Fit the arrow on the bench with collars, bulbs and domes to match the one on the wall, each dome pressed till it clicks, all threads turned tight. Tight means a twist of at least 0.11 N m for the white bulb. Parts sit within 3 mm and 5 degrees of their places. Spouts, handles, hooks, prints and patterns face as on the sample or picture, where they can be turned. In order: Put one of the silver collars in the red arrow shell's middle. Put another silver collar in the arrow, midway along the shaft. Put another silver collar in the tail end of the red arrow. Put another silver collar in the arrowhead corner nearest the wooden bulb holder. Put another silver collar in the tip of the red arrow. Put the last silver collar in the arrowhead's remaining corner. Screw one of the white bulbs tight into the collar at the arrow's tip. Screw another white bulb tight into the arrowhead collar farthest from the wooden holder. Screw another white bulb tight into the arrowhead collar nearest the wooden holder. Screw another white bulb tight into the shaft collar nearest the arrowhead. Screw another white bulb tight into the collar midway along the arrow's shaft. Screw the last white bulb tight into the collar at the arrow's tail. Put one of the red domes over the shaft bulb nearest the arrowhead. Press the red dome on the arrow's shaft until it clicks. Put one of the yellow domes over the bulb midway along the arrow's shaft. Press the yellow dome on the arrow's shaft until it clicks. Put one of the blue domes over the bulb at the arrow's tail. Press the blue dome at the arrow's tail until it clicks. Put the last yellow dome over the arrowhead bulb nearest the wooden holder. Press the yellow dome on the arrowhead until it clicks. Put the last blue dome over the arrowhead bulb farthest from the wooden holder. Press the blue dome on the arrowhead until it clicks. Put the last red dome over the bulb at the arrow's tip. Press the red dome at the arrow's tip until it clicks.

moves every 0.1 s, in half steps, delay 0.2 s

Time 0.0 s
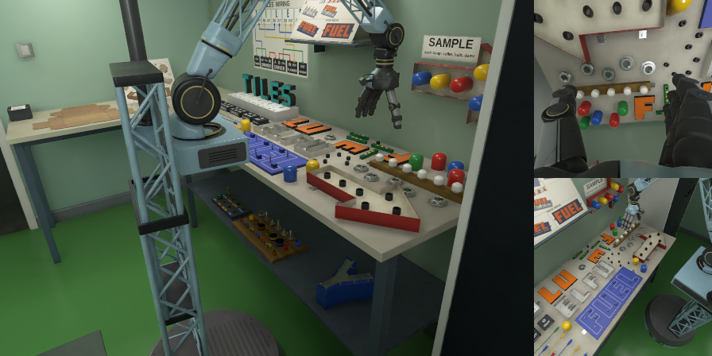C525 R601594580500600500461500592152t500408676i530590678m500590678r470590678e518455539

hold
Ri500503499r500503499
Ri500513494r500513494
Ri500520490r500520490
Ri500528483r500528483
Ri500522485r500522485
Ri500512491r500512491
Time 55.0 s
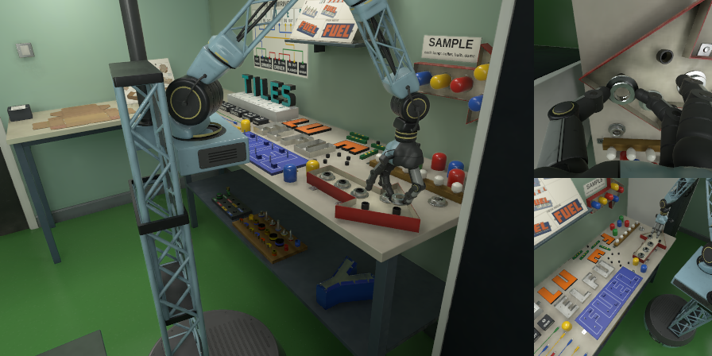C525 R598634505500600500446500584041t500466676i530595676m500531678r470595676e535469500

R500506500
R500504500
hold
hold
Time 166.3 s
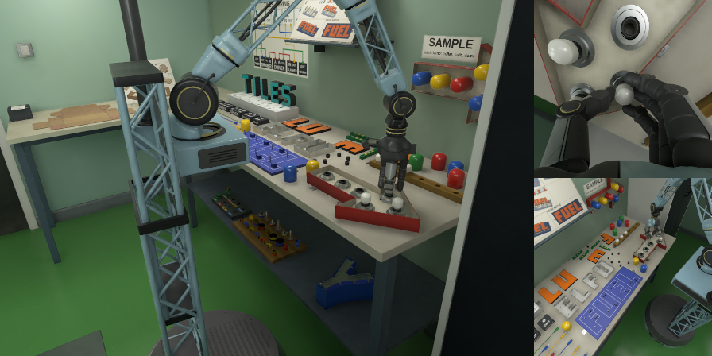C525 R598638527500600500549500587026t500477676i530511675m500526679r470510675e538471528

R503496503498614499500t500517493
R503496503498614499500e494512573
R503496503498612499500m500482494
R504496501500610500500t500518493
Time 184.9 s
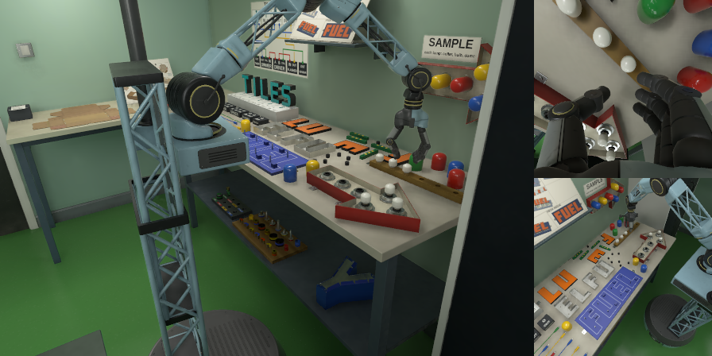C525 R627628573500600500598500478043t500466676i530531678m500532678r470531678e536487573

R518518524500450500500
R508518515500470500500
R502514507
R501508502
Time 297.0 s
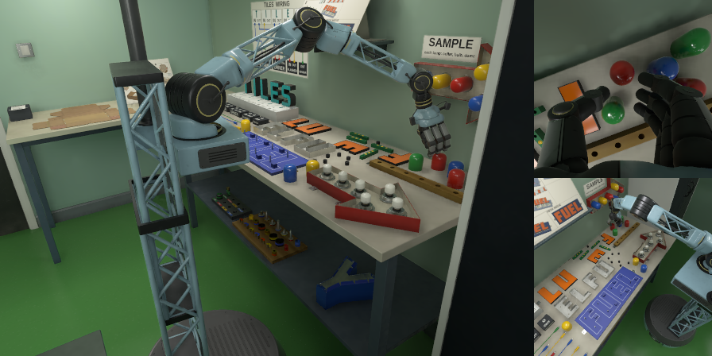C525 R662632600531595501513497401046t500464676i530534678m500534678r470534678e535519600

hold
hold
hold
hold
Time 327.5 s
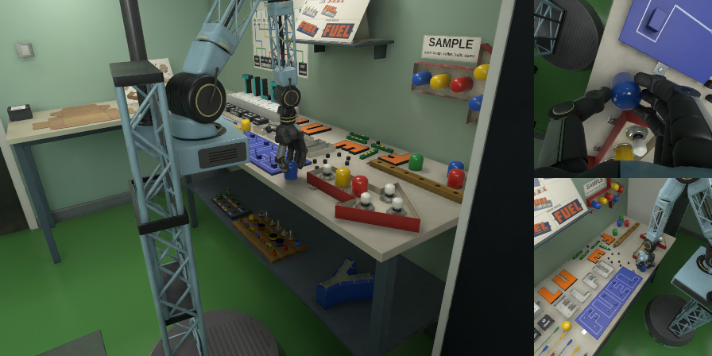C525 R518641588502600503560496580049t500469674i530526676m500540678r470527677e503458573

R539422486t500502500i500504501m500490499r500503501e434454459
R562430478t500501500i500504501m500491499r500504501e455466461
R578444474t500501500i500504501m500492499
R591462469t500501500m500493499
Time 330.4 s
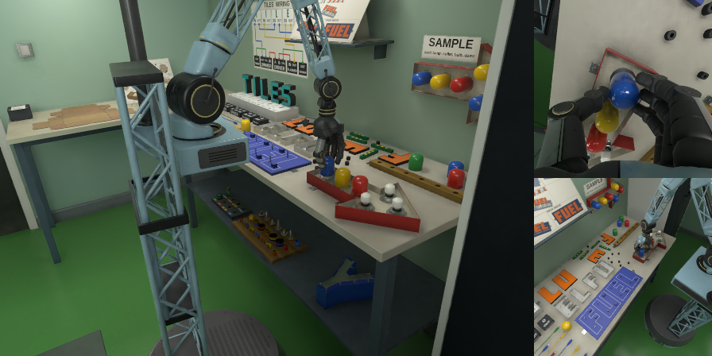C525 R553633576502600503560497580050t500465676i530529677m500538679r470528677e510457561

R498512499i500502501m500494499r500502501
R498512499t500502499r500502500
R500510500
R500506500m500495499
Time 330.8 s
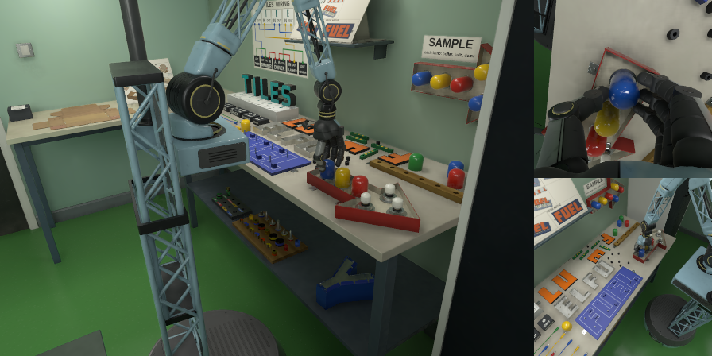C525 R553636576502600503560496580050t500464676i530532678m500538679r470531678e513459562

hold
Rt500505499i500499500m500493499r500499500
Rt500508498i500497499m500491498r500497499
Rt500507499i500498499m500493499
Rt500502500i500500499m500498500r500499500
Rt500499500i500502500m500501500r500502500
Rt500498500i500503501r500503501
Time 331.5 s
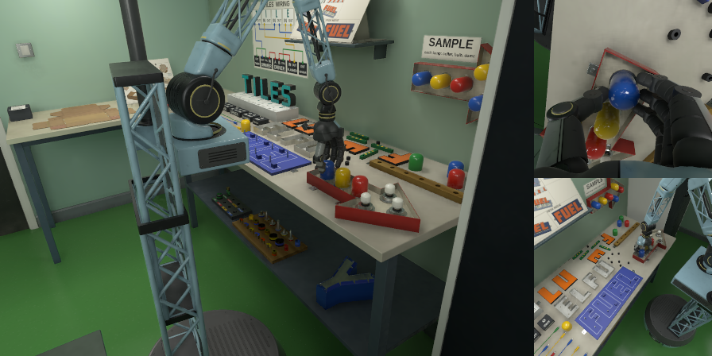C525 R553637576502600503560496580052t500464676i530531677m500538678r470530677e513459562

Rt500498500i500503501m500501500r500504501
Rt500498500m500501500
Rt500497500i500503500m500503500r500504500
Ri500503500m500502500
Ri500504500r500503500
Rm500499500r500503500
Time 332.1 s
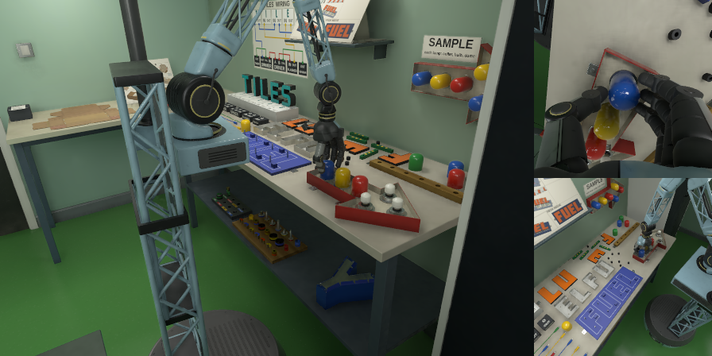C525 R553637576502600503560496580056t500461676i530535678m500541678r470535678e513459562

R500498500m500498500
R500486500m500497500
R500472500i500501500
R500464500
R498466499
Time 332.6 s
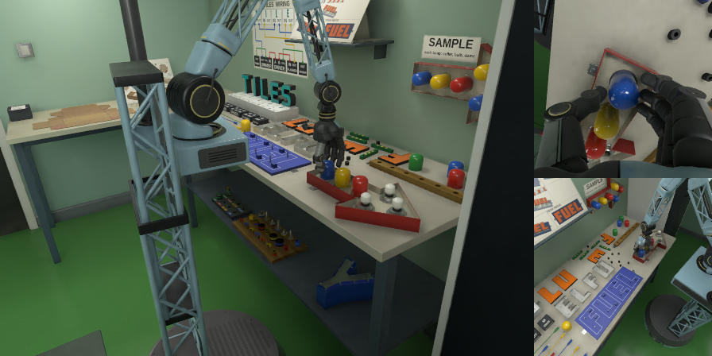C525 R553635576502600503560496580055t500460676i530537678m500539678r470537678e511457561

R500480500
hold
hold
hold
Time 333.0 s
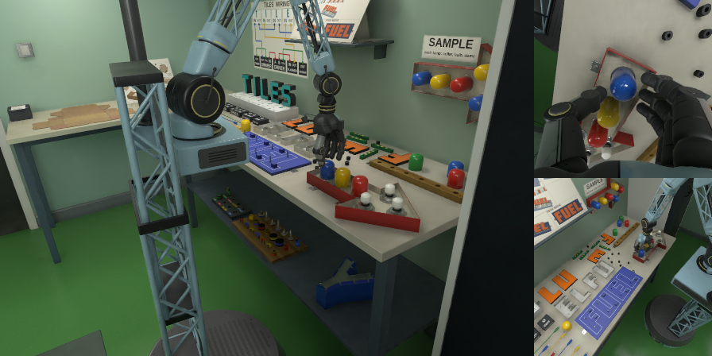C525 R553629576502600503560496580055t500460676i530538678m500538678r470538678e507455560

R500496500t500501500i500499500m500498500r500498500
Rt500505500i500495500m500495500r500495500
Rt500508500i500492500m500492500r500491500
Rt500511500i500489500m500489500r500489500
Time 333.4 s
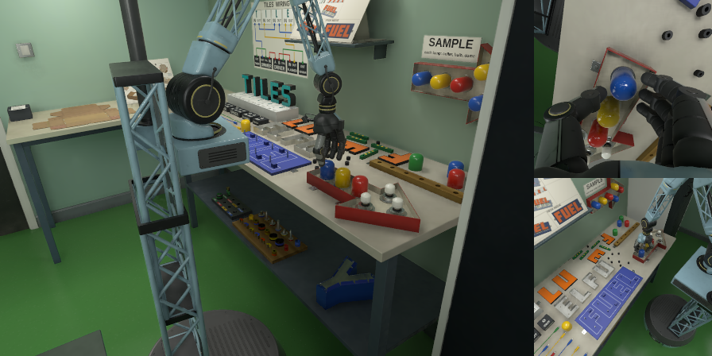C525 R553629576502600503560496580054t500460676i530538678m500538678r470537678e507455560

R500498500t500512500i500488500m500488500r500489500
Rt500512500i500489500m500489500r500490500
Rt500505500i500495500m500495500r500495500
Rt500505500i500496500m500496500r500496500
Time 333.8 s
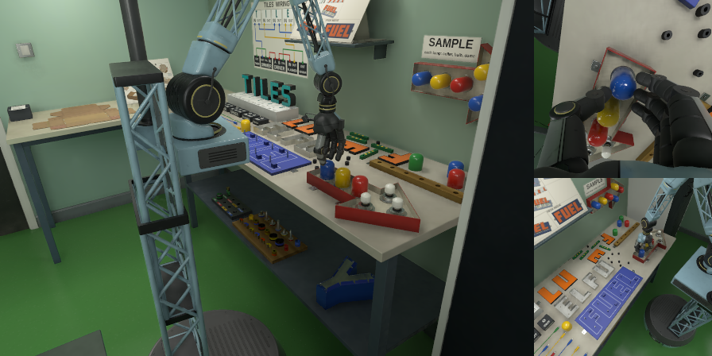C525 R553629576502600503560496580034t500470676i530527678m500527678r470526678e507454560

R500502500t500503499m500498499
Rt500509497i500495498m500494498r500495498
R499504498t500515494i500492497m500490497r500491497
R499506498t500514494i500492497
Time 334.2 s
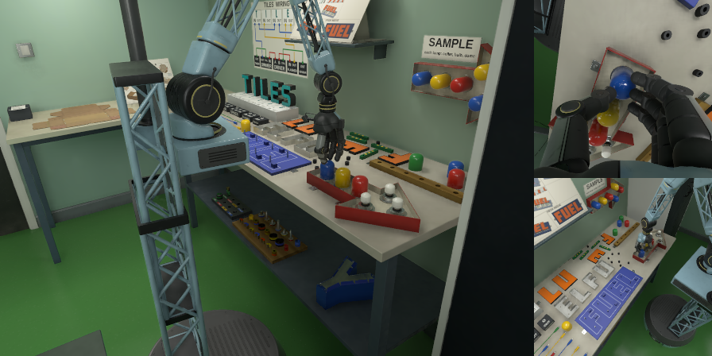C525 R553629576502600503560496580020t500478675i530520678m500521678r470520678e507454560

R499512498t500507497i500496499m500493498r500496499
R498518499t500500501i500500501m500496500r500501501
R497524497t500488506i500507503m500501502r500507503
R497530497t500485507m500501502
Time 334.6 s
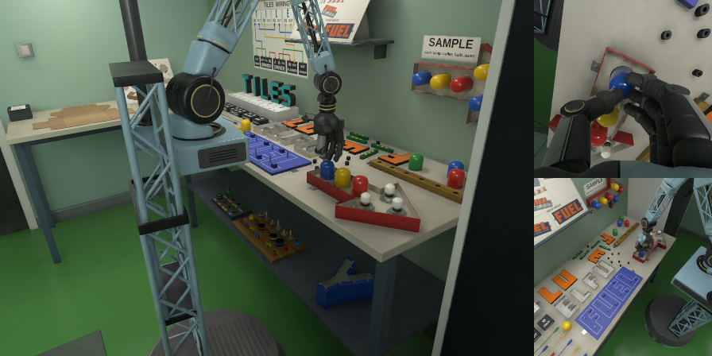C525 R553629576503600503560496580005t500490670i530513675m500518676r470513676e507454560

R497536497t500482508m500502502
R497540497t500480508r500502500
Rt500478510m500502503
R497540497t500475510
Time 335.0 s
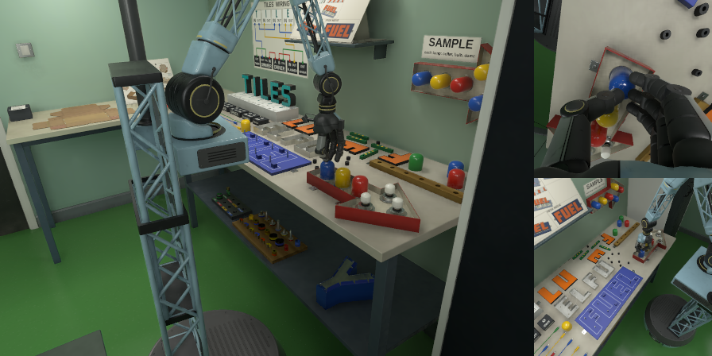C525 R553629576503600504560495580006t500490670i530519678m500518676r470519678e508455560

Rt500473511
Rt500471511m500503504
Rt500466511i500502500m500506504r500502500
R495532496t500459510i500506500m500511504r500506500
R495522495t500453509i500509500m500517503r500509500
R495512495t500446507i500511500m500518501r500511500e504506509
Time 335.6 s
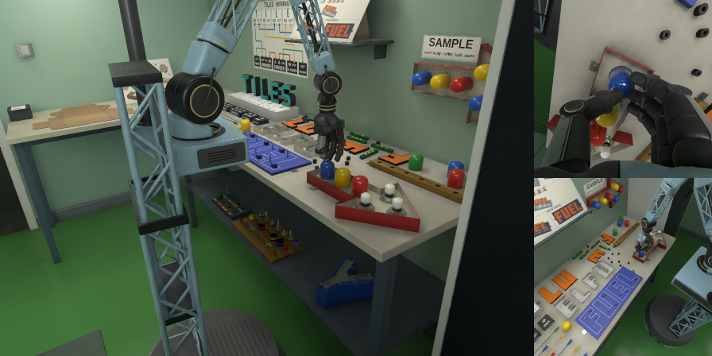C525 R553629576503600504560495580006t500488671i530520678m500517677r470520678e507455560

R491504493t500440504i500511500m500511498r500512500
R493492509500496500500t500483498i500512500m500508498r500512500
R487486523500490500500t500508497i500512500m500508498r500512500
R477490546501482498500t500518499
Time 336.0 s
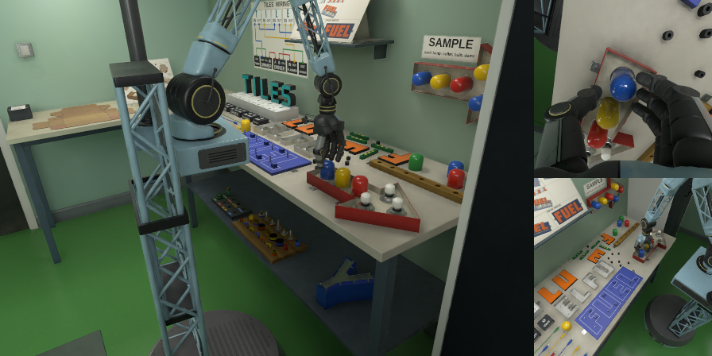C525 R553630576502600503560497580075t500438678i530532678m500536679r470533678e506455561

R469494568499474498500t500514499m500504500
R460498584499468498500
R454500591498466499500
R454502591500466500500
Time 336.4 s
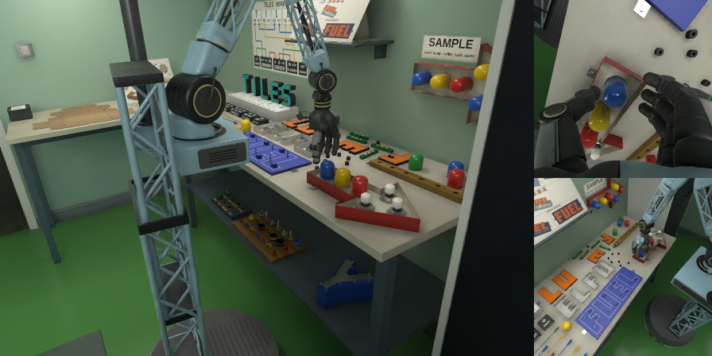C525 R549628585503600503550496586068t500451676i530542678m500542678r470542678e502454565

R456500592501466498500
R456500594501464498500t500501500
R456500594501464498500
R456500594501466498500e467510543
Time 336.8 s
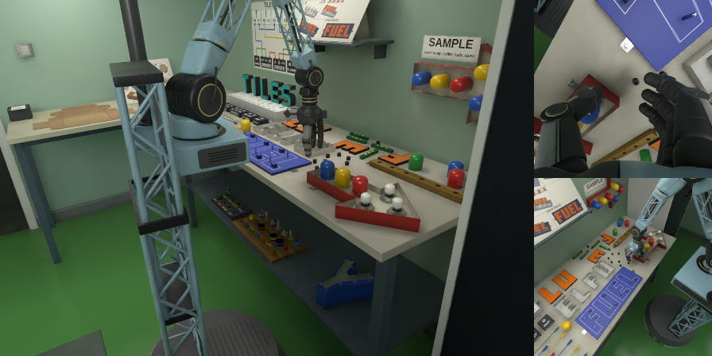C525 R538628606503600503524497597066t500454676i530542678m500543678r470542678e493455576

R456502592501466498500e466512542
R454502591501466498500e470514540
R456500592501464498500
R456500592501464498500
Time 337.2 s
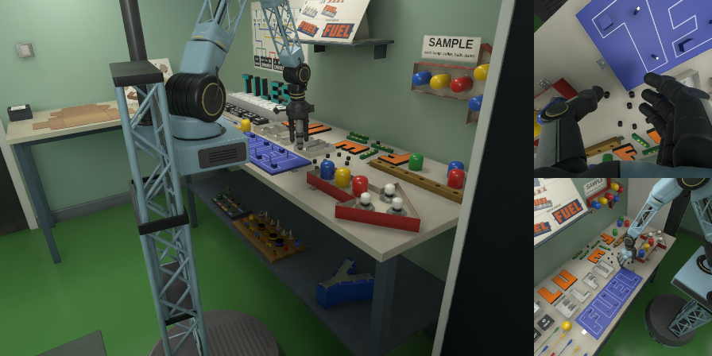C525 R529628624504600503501497600065t500454676i530542678m500543678r470542678e488457583

R454500591502466499500
R454500593502466499500
R456500592502466499500
R456500592502464499500
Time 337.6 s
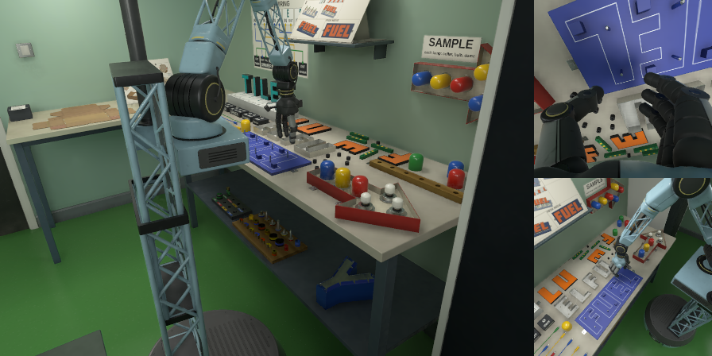C525 R520628643504600504476497597065t500454676i530542678m500543678r470542678e483460591

R456500592502464499500
R456500592502466499500e480524536
R456500592502466499500e479526538
R454502591502466499500e486528536
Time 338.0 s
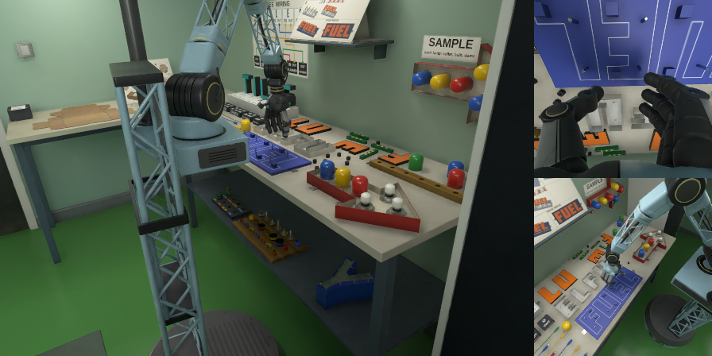C525 R510628663504600506451497587065t500454676i530542678m500543678r470542678e480465598

R456500592502466499500e493530533
R457500590502466499500
R454500591502464499500
R456502592504464499500
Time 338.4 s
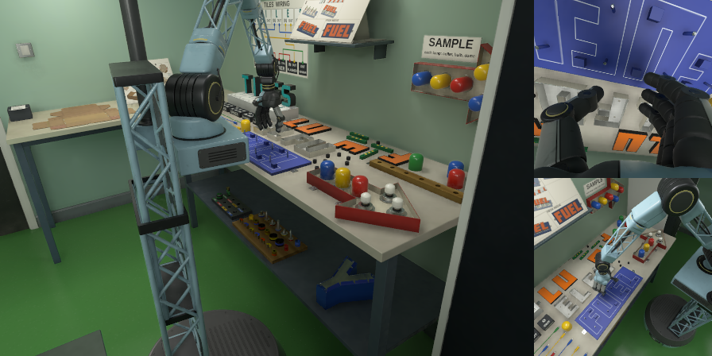C525 R500628685503600508429497570065t500454676i530542678m500543678r470542678e476473607

R456500592504466499500
R459498590504466499500
R456500592504466499500
R454502591502466499500
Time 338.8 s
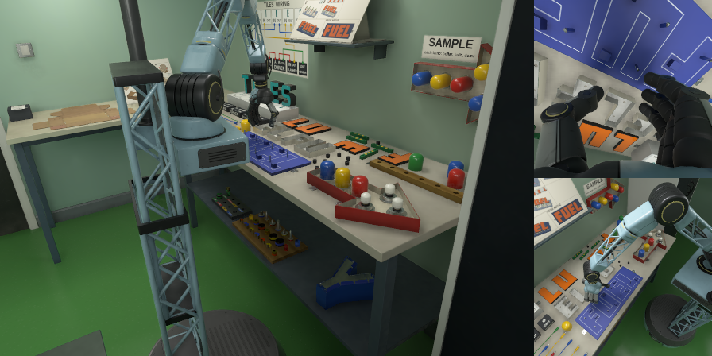C525 R491628702502600509415497552065t500455676i530542678m500543678r470542678e476479613

R456500592502466499500
R456500592504464499500
R456500592504464501500e491564539
R457500590504466501500
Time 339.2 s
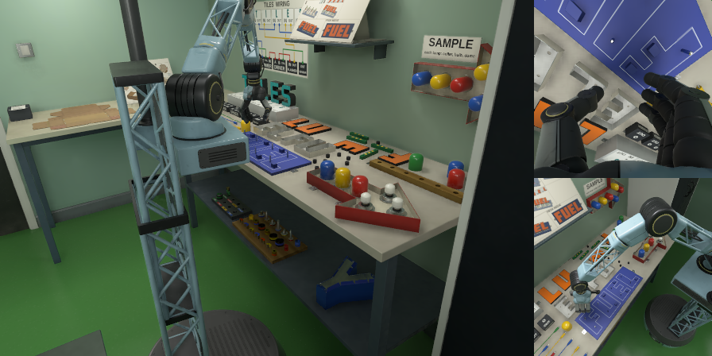C525 R482628721500599511404497529065t500455676i530542678m500543678r470542678e475490621

R456500592504466499500
R460506586504468499500
R464512577504472501500
R474516557504480501500
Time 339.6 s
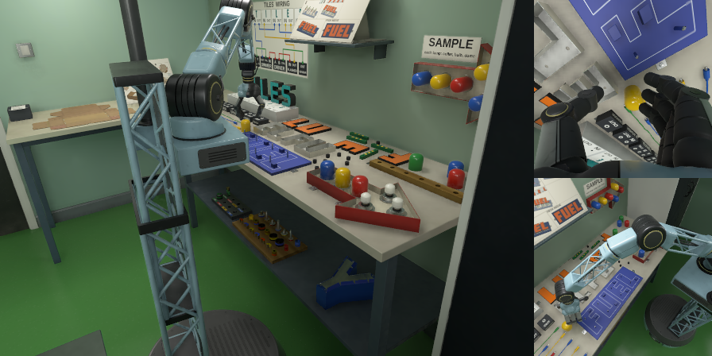C525 R472628741497599512400497503065t500455676i530542678m500543678r470542678e473506630

R482516535504486501500
R491512516
R498508506
R499506502
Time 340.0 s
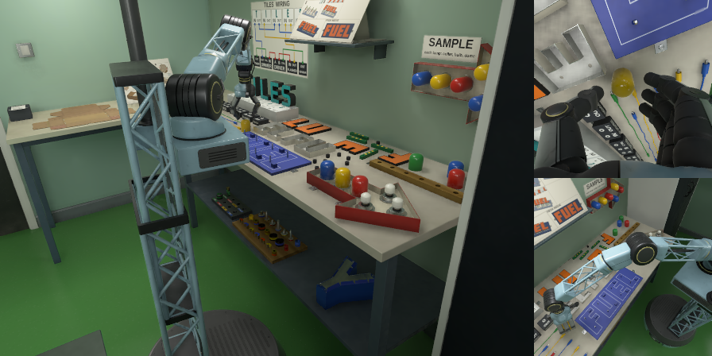C525 R466631754495599512401496486065t500455676i530543678m500543678r470542678e471521637

R500504500
hold
hold
hold
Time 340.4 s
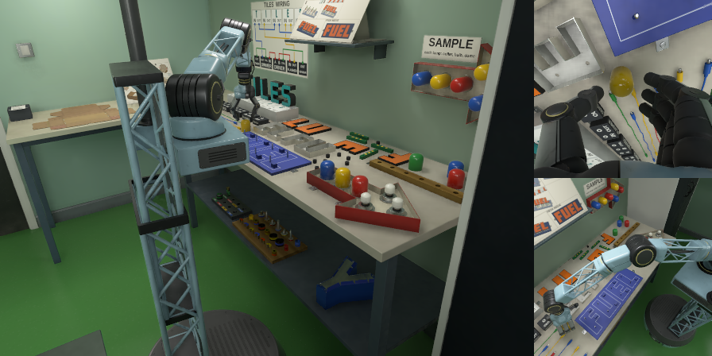C525 R466633755494599513401496486065t500455676i530543678m500543678r470542678e470523637

hold
R502504499
R502510499
R501522502
R500530506
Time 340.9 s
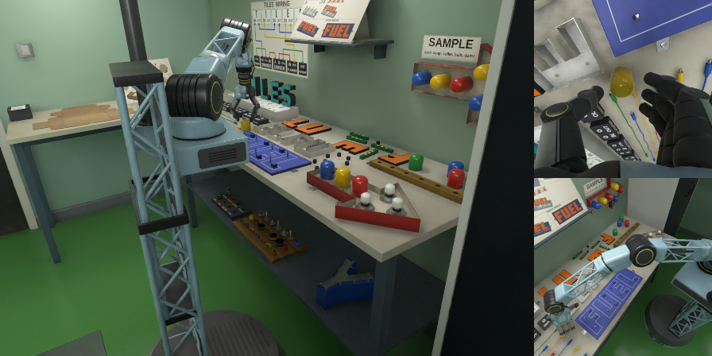C525 R466633755494599513401496486065t500455676i530543678m500543678r470542678e471523637

R499536510
R497536510501500498500
R498528508
R498520506
